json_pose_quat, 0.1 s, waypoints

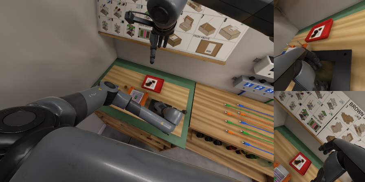R 503 49 453, 0 0 -100, 100 0 0, 96, tips 17 -13 122, 29 106 123, 6 107 125, -18 107 121. L 432 -60 34, 0 0 -100, -79 -62 0, 42, tips 16 -18 124, 26 -76 125, 6 -76 124, -13 -40 67. Base. Head 16 56. Camera 119 20 712, 54 15 -83, 28 -96 0
{"right": {"position": [0.503, 0.049, 0.453], "rotation": [0.000, -0.707, -0.707, 0.000], "gripper": 0.096, "thumb": [0.017, -0.013, 0.122], "index": [0.029, 0.106, 0.123], "middle": [0.006, 0.107, 0.125], "ring": [-0.018, 0.107, 0.121]}, "left": {"position": [0.432, -0.060, 0.034], "rotation": [0.001, -0.899, 0.439, 0.001], "gripper": 0.042, "thumb": [0.016, -0.018, 0.124], "index": [0.026, -0.076, 0.125], "middle": [0.006, -0.076, 0.124], "ring": [-0.013, -0.040, 0.067]}, "base": [0.000, 0.000, 0.000], "head": [0.279, 0.977]}

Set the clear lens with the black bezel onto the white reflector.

{"right": {"position": [0.503, 0.049, 0.454]}, "left": {"position": [0.432, -0.060, 0.032], "rotation": [0.001, -0.896, 0.445, 0.000]}, "base": [0.000, 0.000, 0.001], "head": [0.292, 0.973]}
